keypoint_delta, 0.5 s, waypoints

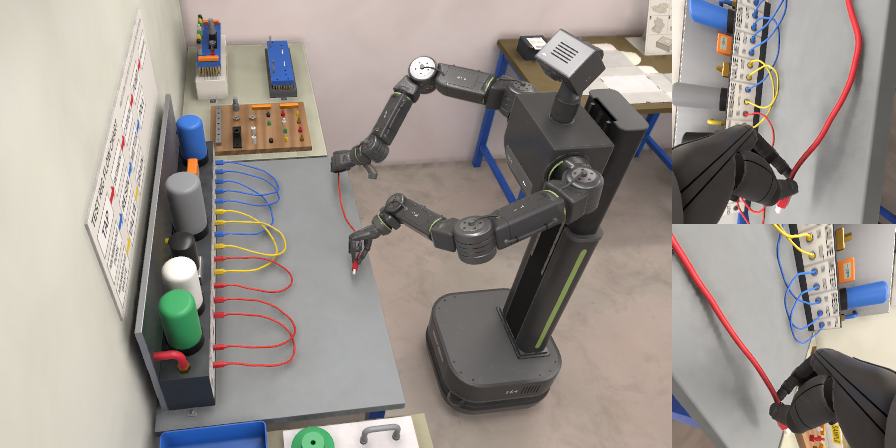R 53 1229 1538, -9 82 57, -99 0 -15, 0, tips 13 32 103, 14 48 104, 6 37 55, -8 35 49, -18 34 45. L 104 1229 1125, -15 82 -55, 97 1 -25, 0, tips 11 -32 105, 14 -46 106, 5 -38 53, -8 -36 47, -18 -35 43. Base. Camera 1279, 3 69 72, 100 -4 0

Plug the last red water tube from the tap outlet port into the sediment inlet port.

R532397401460495500466500484t501505498i501496499m500500500r500500500l500500500 L514396477479498501485503513t502488496i502514495m500500500r499499500l501501501 B500500500
